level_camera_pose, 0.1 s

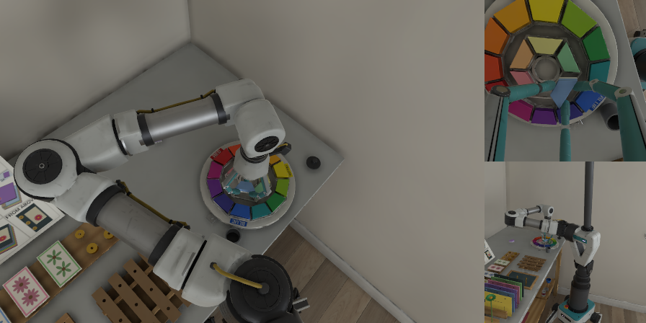R 65 756 314, -1 100 0, -15 0 -99, 30, tips 0 -24 200, 17 10 199, -17 10 200. Base. Camera 818, 7 88 46, 100 -7 0
R516689328499600500485500401030t500500500i500500500m500500500 B500500500

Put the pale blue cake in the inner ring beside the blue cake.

R516691328500600500479500402015t500509498i496494498m504494498
